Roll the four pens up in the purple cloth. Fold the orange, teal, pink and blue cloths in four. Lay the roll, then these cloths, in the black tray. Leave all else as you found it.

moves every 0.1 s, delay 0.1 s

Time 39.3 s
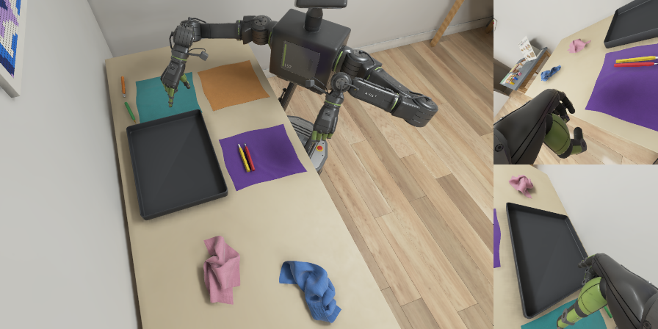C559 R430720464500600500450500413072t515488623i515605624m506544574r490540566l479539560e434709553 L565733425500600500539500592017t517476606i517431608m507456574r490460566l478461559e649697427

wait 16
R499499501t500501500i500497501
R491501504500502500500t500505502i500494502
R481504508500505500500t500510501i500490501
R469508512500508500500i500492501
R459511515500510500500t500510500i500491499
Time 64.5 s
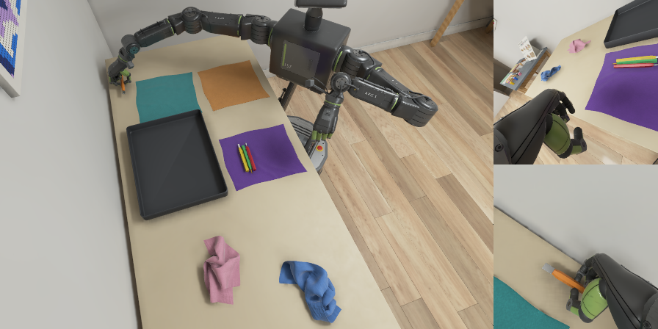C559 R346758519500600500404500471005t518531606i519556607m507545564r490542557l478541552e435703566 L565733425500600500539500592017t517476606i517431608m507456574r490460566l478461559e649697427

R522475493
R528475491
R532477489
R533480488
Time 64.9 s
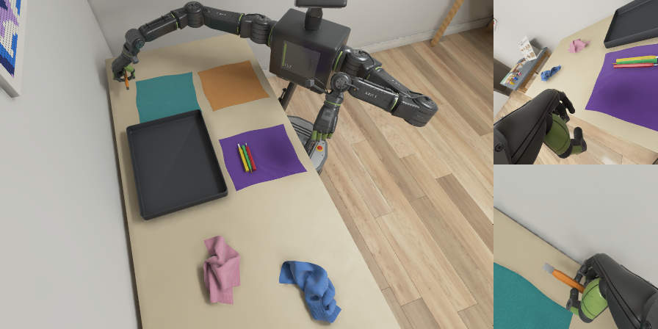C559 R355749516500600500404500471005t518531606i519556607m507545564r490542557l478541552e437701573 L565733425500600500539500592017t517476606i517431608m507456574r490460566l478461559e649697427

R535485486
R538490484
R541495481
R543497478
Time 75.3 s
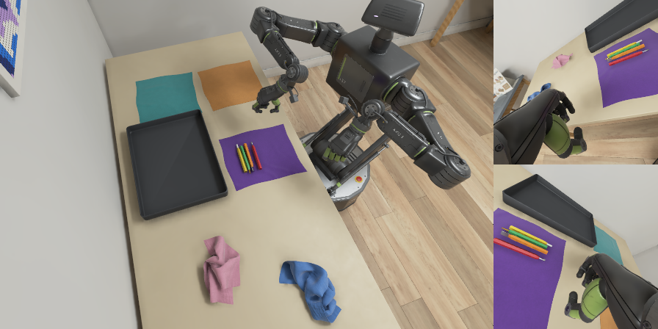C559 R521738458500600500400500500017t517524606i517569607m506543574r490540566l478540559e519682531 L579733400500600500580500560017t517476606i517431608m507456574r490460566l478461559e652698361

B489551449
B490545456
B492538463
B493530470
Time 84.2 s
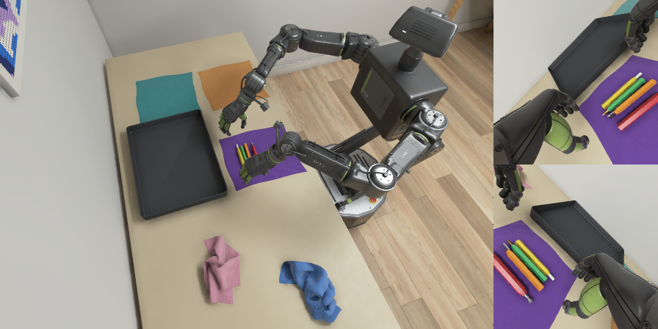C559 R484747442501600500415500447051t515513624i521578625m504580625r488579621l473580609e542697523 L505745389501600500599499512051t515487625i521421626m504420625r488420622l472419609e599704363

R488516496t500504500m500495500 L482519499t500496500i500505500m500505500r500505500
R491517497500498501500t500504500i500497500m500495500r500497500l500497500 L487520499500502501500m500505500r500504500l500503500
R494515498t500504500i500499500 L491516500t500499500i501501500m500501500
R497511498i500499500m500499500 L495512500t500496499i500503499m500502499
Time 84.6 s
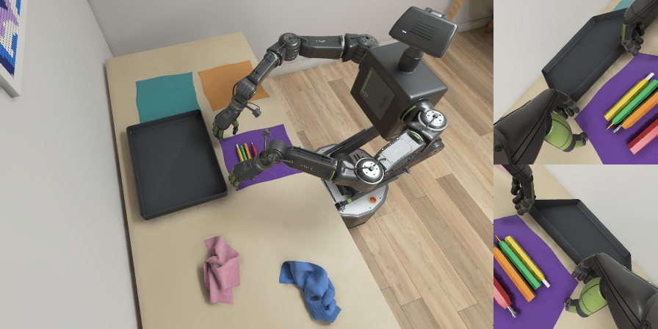C559 R477754440500600500418500443041t515518624i521573625m504574625r488574621l473576609e541702518 L496753389500600500600500509040t515481625i520427626m504426625r488426622l472424609e594708369

R499505499t500507499i500496500m500499500 L498506500t500499500i500501500m500501500
Rt500502500i500499500 Lt500495499i500503500m500502500
Ri500501500 Lt500494499i500503500m500502500
Lt499500500i500499500m501500500
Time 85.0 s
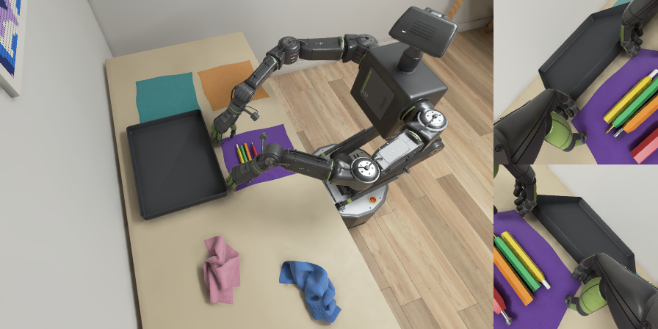C559 R476757439500600500418500443033t515523624i521570625m504572625r488573621l473575609e541704516 L494757389500600500600500508034t515478624i521429625m504428625r488427622l472425609e593710371

Rt500499500 Lm500499500
Rm500501500 Lt500503501m500499500
R501499501 L501499500
R501502501 L501502500
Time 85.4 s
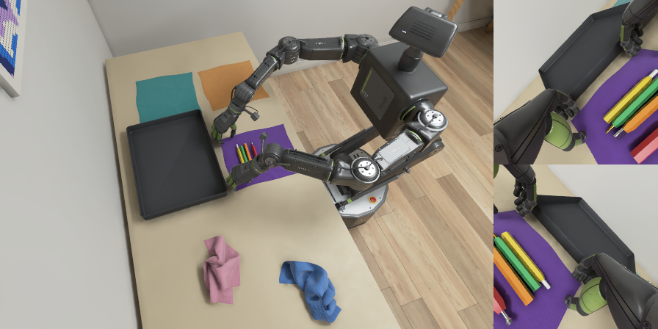C559 R476757439500600500418500443036t515522624i521572625m504572625r488573621l473575609e541704516 L494757389500600500600500508036t515478624i521428625m504428625r488427622l472425609e593710371

R500506500 L501506500
R500508500 L501508500
R500507500 L501507500
R501505500 L501504500
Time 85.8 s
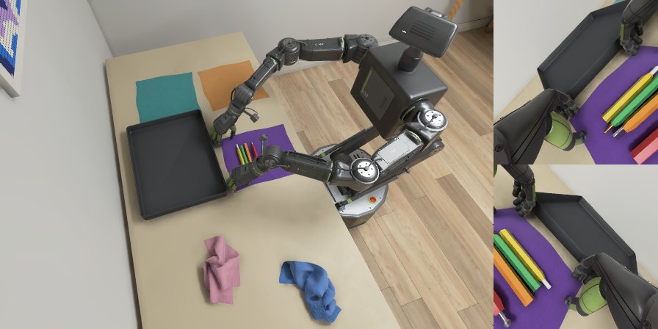C559 R475759439499600500418499443036t515521624i521572625m504572625r488573621l473575609e541705516 L494760389500600500600500508036t515478625i521428625m504428625r488427622l472425609e593712371

R501505500500500499500
L500501500t500501500
Rm500500501
R502505501m500501501r500497500l500497500 Lt500498500r500505500l500505500
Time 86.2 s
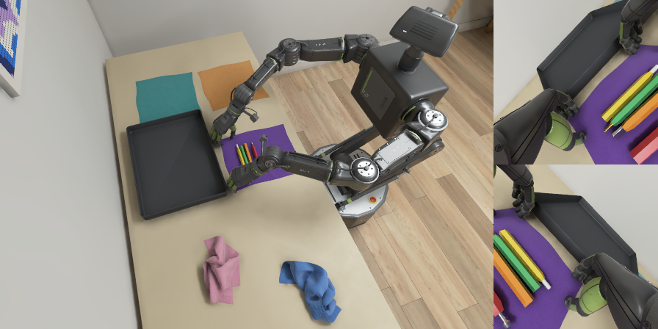C559 R475759439500600500418500443036t515521624i521572625m504572625r488573621l473575609e541706515 L494760389500600500600500508036t515478625i521428625m504428625r488427622l472425609e592712371

R503503501t501510499i500497500m500499500r500495500l500495500 L502500500t500492499i500503500m500501500r500506500l500506500
R503501502t502520495i500491498m500496499 L503500500t501485497i500507499m500503499
R504501502t503528491i499486496m500493498r500497500l500497500 L503500500t502477493i500512497m500506498
R504500503t502523492i499487497m500492498r500497500l500497500e499496502 L504500500t502475491i500514496m500508498r500502500l500502500
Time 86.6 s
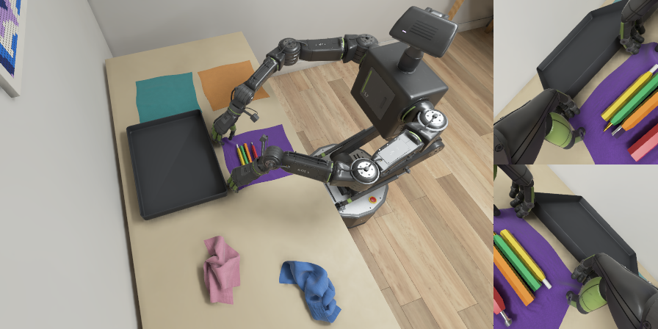C559 R476759439500600500418500443019t516534622i521566624m504569624r488568621l473570609e541706515 L494760389500600500600500508023t516469623i521432625m504429625r488433622l472431609e593712371

R504499503i500491498m500494499r500496500l500496500 L504499500i500511497m500507499r500502500l500503500
R503499503t500506499i500494499m500495500r500495500l500495500 L504498501t501490497i500507499m500506500r500503500l500504500
R503499502i500493499m500495500r500495500l500495500 L504498502i499507499m500504500r500504500l500504500
R503498502t500505499r500496500l500496500 L503498501t501495499i499507498m500504499r500505500l500504500
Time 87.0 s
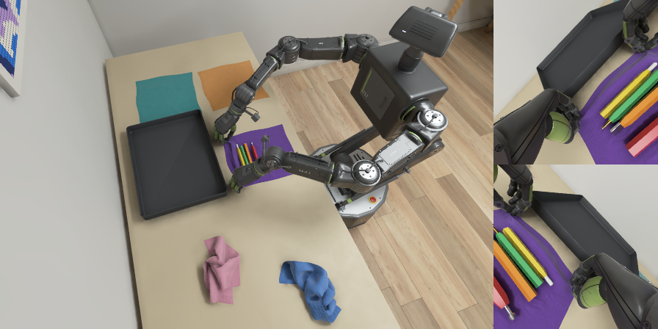C559 R477760440500600500418500443000t517549617i521557622m504562623r488564621l472566609e541705517 L495761389500600500600500508000t517450617i521442623m504438623r488436622l472434609e594712370

R503498502t501506498i500492498m500496500r500496500l500496500 L503499500t501494498i499508497m500504499r500505500l500504500
R503499502t501507498i500491497m500496500r500496500l500496500 L504499500t501494498m500504499r500504500l501504500
R504499501t501507498i499490497m500496500r500496500l500496500 L504499501t501493497i500509497m500503500r500503500
R504499502t501507497r500497500l500497500 L504498501m500503500l500502500
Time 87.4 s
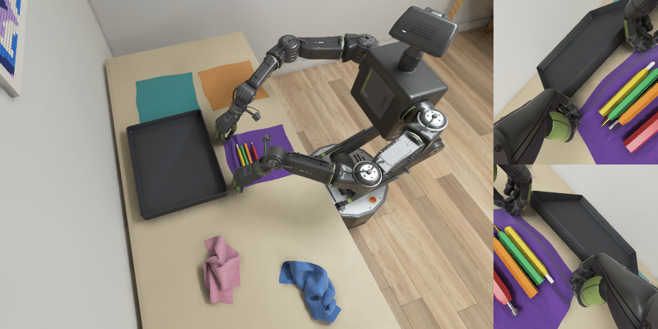C559 R478760441500600500418500443000t516551618i521557624m504557623r488558621l472560609e541704518 L497761389500600500600500508000t516449617i520442623m504443622r488441622l472439609e595712369

R503499502t502509496i499488496m500497499r500497500l500497500 Lt502493497i500511497r500502500l500502500
R503499502i500487496m500497499r500497500l500497500 L503499501t502495499i500510497l500502500
R503500502t502510496m500497499 L503499501t499512507i500500501m500500502r500505500l500504500
R503500502i499487495r500498500 L504499500i500501501m500500502r500505500l500505500
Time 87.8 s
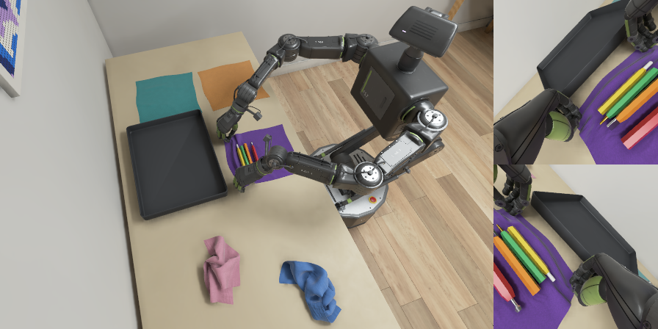C559 R479759441500600500418500443000t516551618i521557625m504554623r488555622l472557609e541704520 L498761389500600500600500508000t516449618i521442624m504444623r488443622l472442609e595712368

Rt502511495i499487495m500497499r500498500l500498500 Lt499508505i500502501m500501502r500505500l500505500
R502500501i499486495 Lt500500502i500503501m500503501r500505500l500505500
Li500505500m500504500r500505500l500505500
Rt502511494m501497499r500499500 Lt500496500i500506500m500505500
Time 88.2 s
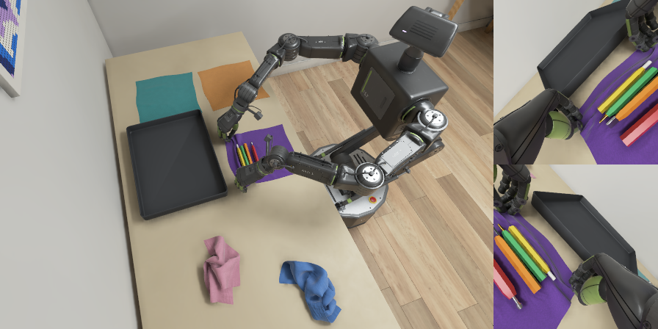C559 R479759442500600500418500443000t516551619i522556625m504553623r488553622l472554609e541704521 L498760389500600500600500508000t515457624i521444626m504446625r487450622l472448609e596712367

Rt502512494l500499500 Lt500496500i500506499m500505500
Ri498486494r500499500 Li500507499m500505500
Rm500497499 Lt501495498i499505498m500501499
Lt502483494i498511496m500505498
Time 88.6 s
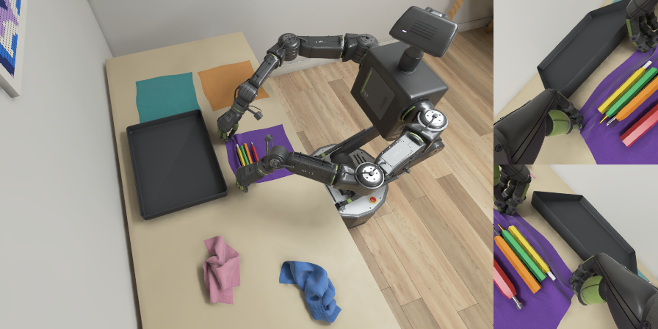C559 R479759442500600500418500443000t515551619i522556625m505552623r488552622l472553609e541704521 L498760389500600500600500508000t514457625i522448626m504451626r488453622l472451609e596712367

Lt503473488i498516493m501507496
Lt504468486i498519492m501509496
Lt504470486
hold
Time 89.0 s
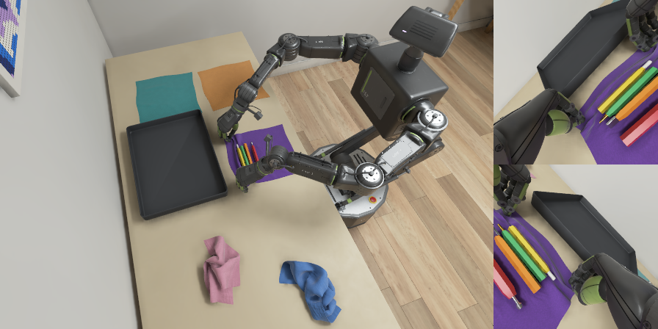C559 R479759442500600500418500443000t516551619i522556625m504552623r488551621l472553609e541704521 L498760389500600500600500508000t514450623i524451625m504451625r488453622l472451609e596712367

Lm501509495
Li497517492m501509496
hold
Li497517492
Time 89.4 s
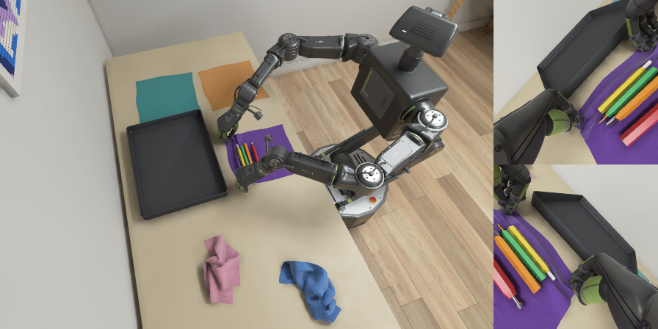C559 R479759442500600500418500443000t516551619i522556625m504552623r488551621l472553609e541704521 L498760389500600500600500508000t514450623i523451625m504450625r488453622l472451609e596712367

hold
hold
hold
hold
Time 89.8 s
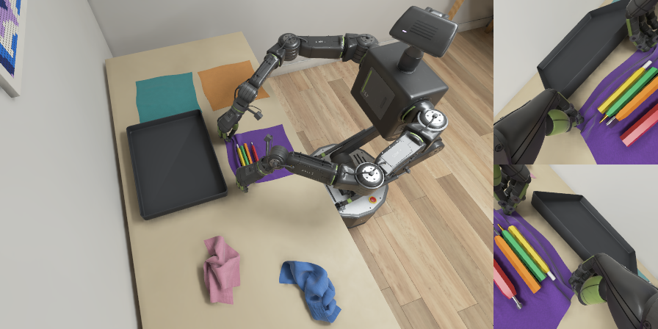C559 R479759442500600500418500443000t516551619i522556625m504552623r488551621l472553609e541704521 L498760389500600500600500508000t514449623i522451625m504450626r488453622l472451609e596712367

hold
hold
hold
hold
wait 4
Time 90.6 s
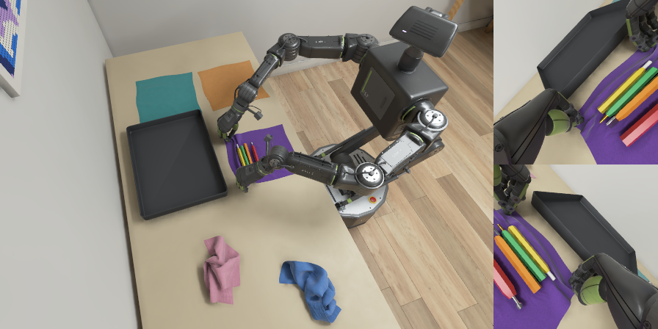C559 R479759442500600500418500443000t516551619i522556625m504552623r488551621l472553609e541704521 L498760389500600500600500508000t514449623i522451625m504450626r488453622l472451609e596712367

hold
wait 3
R500500500 L500500500
R500500499t502509496i498488495m500498499 L499500500t504482491i497512494m500507496r500499500l500499500
R499500499t501503499i498491497m500500501r500501500l500502500 L498500500t502500498i498501498m500498499r500493500l500495500
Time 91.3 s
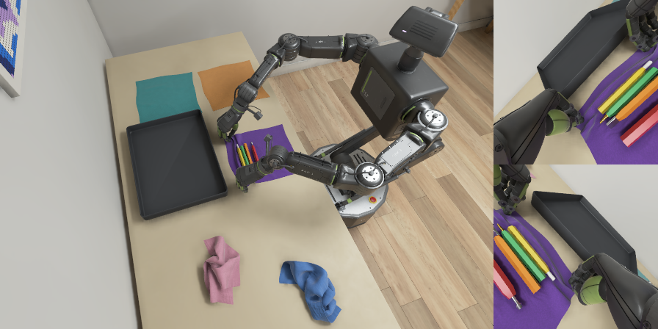C559 R479759441500600500418500443000t516551619i522555625m504552623r488551621l472553609e541704520 L498760389500600500600500508000t513449623i522451625m504451626r488453622l472450609e596712367

R498500498t500491503i499500499m500506502r500507500l500507500 L498500500t502508501i500497500m500497500r500494500
R498500498t500483505i500505500m500509502r500508500l499508500 L498499500t503518502i500488502m500491500r500489500l500490500
R499500498t500482505i500506501m500509502r500508500l501508500 L498499501t502513502i500493501m500493500r500495500l500494500
R498500499t500486503i499509501m500508501r500508500l500507500 L498499501t502519503i500489501m500485501r500492500l500492500
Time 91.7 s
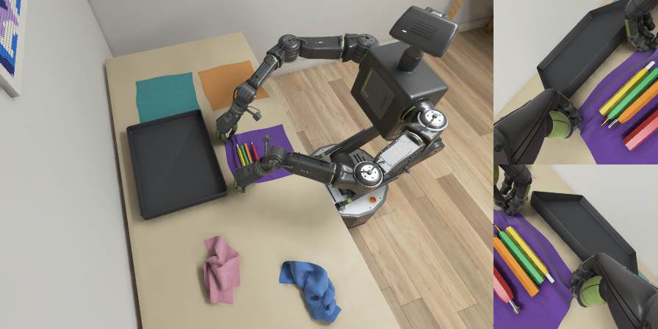C559 R478759441500600500418500443002t515540623i522557624m504558624r488558621l471560609e541704519 L497760389500600500600500508000t513454622i521447625m503446625r488444622l472443609e595712368

R498500499t500490501i499510501m500508501r500507500l501506500 L498499500t501508501i500493500m501494500r500496500
R499500499t499489501i499511500m500509501r500506500l500506500 L498499500t501510500i500487499m501492500r500491500l500492500
R499500498t499488501i500511501m500509501r500504500 L498499500m501496500r500495500
R498500498t499487500i500511500m500510500r500504500l500505500 L498499500t500511500i500489500m500494500r500493500l501492500
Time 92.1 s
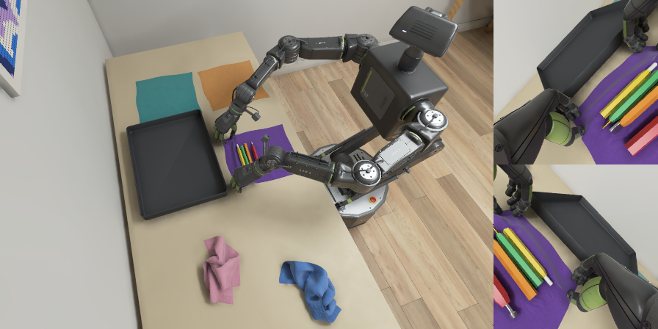C559 R477759440500600500418500443021t515530624i520567625m504566625r488566621l472568609e541704518 L496760389500600500600500508018t515469624i521435625m504435625r488436622l472435609e594712369

R498500498t500486500m500511500r500506500l500506500 L497499500t500511500i500495501m500495501r500494500l501493500
R499500499t500488500m500505500 L497499500t500512500i500497501m499494501r500494500l500494500
R499500499t500490500m500502500r500506500l500505500 Lt500512500i500497501m500492501r500494500l500494500
R501500500499500501500i500499500 Li500496500m500494500
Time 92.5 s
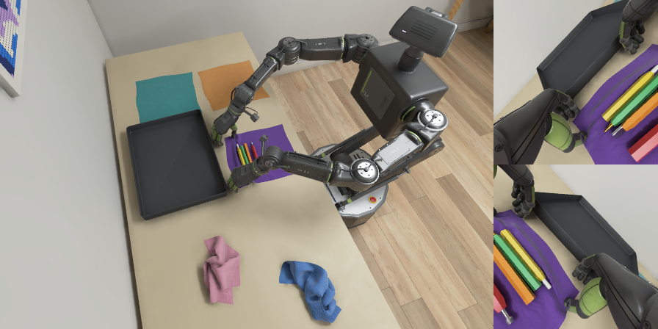C559 R476759439500600500418500443045t515516624i521576625m504575625r488572621l472574609e541705516 L494760389500600500600500508037t515481624i521429625m504429626r487429622l473427609e593712371

R502501501t500494500i500501501m500504501r500505500l500505500 L502500500499500501500t500502500i500493500m500493499r500495500l500495500
R503501502499500502500i500501500m500503500 L503500501499500502500t500498501i500494500m500497500l500496500
R504501502499500502500i500503500m500503500r500503500l500504500 L504500501500500502500t500498501i500493500m500498500r500496500l500496500
R504502502 L504501501500500502500t500499500i500497500
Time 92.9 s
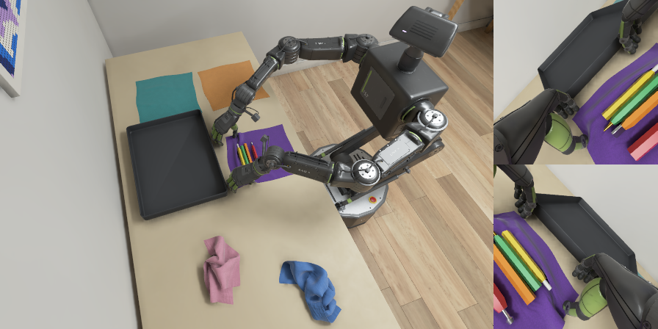C559 R476759439498600499418498443051t515511624i521576625m504578625r488577621l472579609e541705517 L495760389498600500600502508048t515485624i521422625m504422625r487423622l472421609e594712370

R502502502499500501500t501499500 Li500501500
hold
Rt501500501
R501503501t500501501 Lt501502501
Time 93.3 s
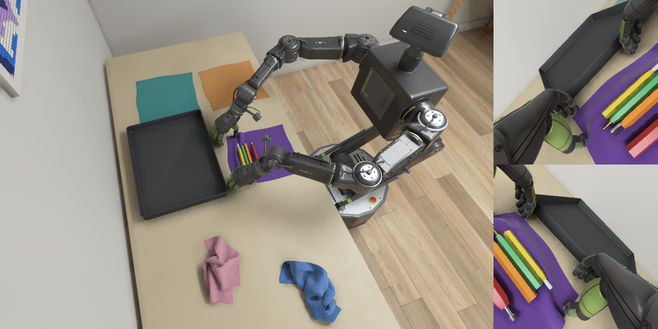C559 R477759440497600498418497443052t515511624i521578625m504579625r488578621l472581609e541705519 L495760389497600500600503508047t515484624i521421625m504422625r487421622l472419609e595713369

Rt500502501
R501503501
Rt500502500 Lt501503500
Rt500503500
L501500501
Rt500504500 L501498501t501503500
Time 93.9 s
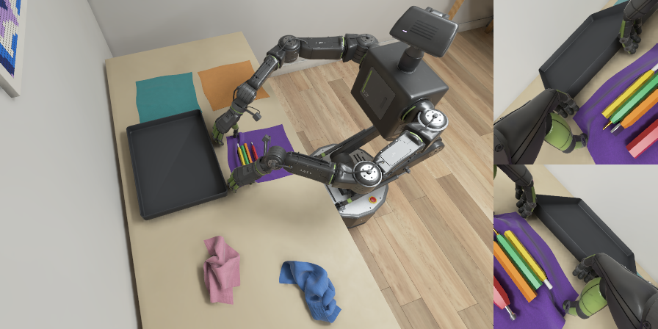C559 R477759440498600498418497443051t515513624i521578625m504579625r488578621l472581609e541705519 L495760389497600499600503508047t515484624i521422625m504422625r487421622l472419609e594713369

L501495501t500503500
R501503501500500500500 L501493502500499500500t500501500
R500503501501500499500t501505500 L500494505500498499500t499499500
R500503500502500498500 L500498507500497498500
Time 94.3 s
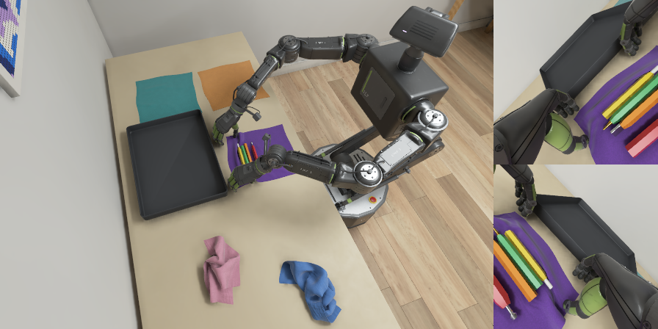C559 R477759440499600499418498443050t515514624i521578625m504579625r488578621l472581609e541705518 L495758390497600500600503510049t515486624i521422625m504422625r487421622l472419609e594712369

L500502505
Rt500504500 L501505502t500499500
L501506501
L501504500
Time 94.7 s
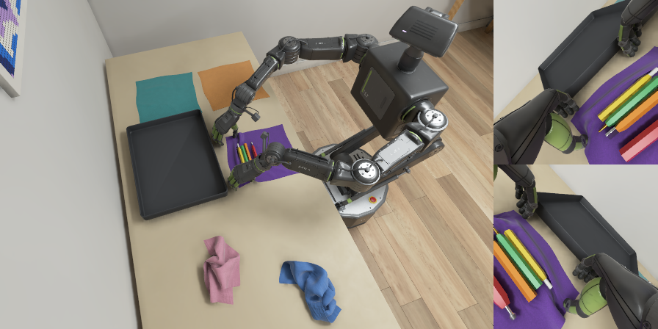C559 R477759440500600500418500443048t515516624i521578625m504579625r488578621l472581609e541705517 L495760391499600499599501512048t515485624i521422625m504422625r487421622l472419609e593712370

hold
R500503501
hold
Rt500502500
Rr500497500l500497500 Lt500499500i500501500r500504500l500504500
R500503500t500505499i500498500m500499500r500495500l500495500 Lt501493499i500504499m500502499r500506500l500506500
Rt501511499i500495500m500497500 Lt501486498i500507499m500504499
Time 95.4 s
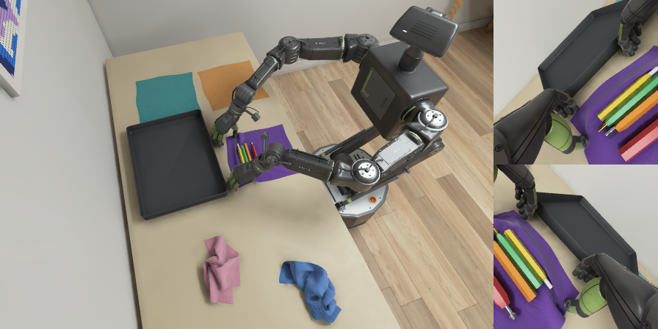C559 R477759440500600500418500443047t515516624i521578625m504579625r488577621l472579609e541705517 L495760391499600500599501512048t515485624i521422625m504422625r487423622l472421609e593712370

Rt501516497i500492499m500496499 Lt501483497i500508499m500505499l500503500
Rt500497500i500499500m500498500r500503500l501502500 Lt501488499m500504500r500503500l500503500
Rt499491501i501502500r500503500 Lt500497500m500503500r500504500l500504500
Rt499487502m500501501 Lt500502501m500503500r500505500l500505500
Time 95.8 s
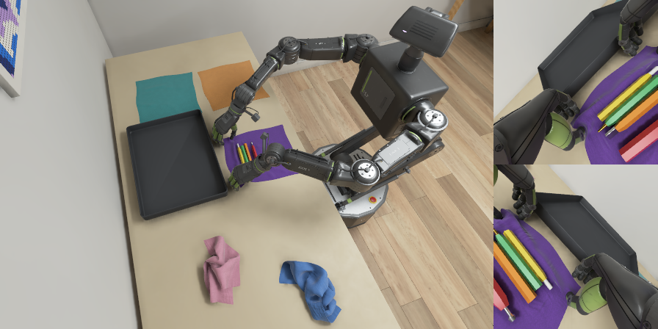C559 R477759439500600500418500443032t516527623i521573625m504575624r488574621l472576609e541705517 L495761391499600500599501511027t516470622i521430624m504427624r487428622l472426609e593713370

R501502501t499490502i501503501l500501500 Lt499504501r500505500l500505500
Rt500496501i500501500r500496500l500496500
Rt500505500i499497500m500499500r500494500l500495500 Lt499505501i500499501m500500501r500499500l500499500
R500503501t501511498i499494499m500497499r500495500 Lt499508502i500497501m500498501r500495500l500494500
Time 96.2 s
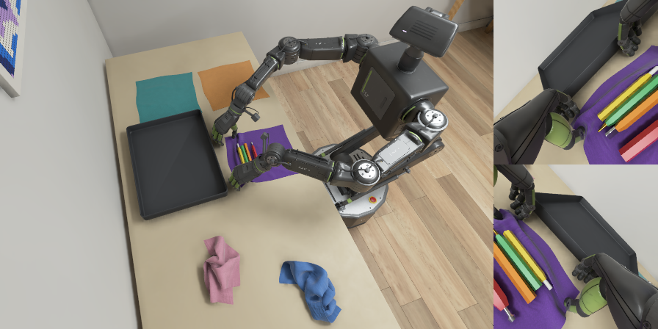C559 R477759439500600500418500443045t515517625i522577626m504576625r488576621l473578609e541705516 L495761391498600500599502511025t516470623i521431624m504429624r487433622l472432609e593713370

Rt501515497i500493499m500496499l500498500 Lt499510502i500495501m500496501r500492500l500492500
Rt500499500i500501500m500499500r500503500l500503500
Rt500493502i500503501 Lt500508501m500498500
Rt500489502i500504501 Lt500508501
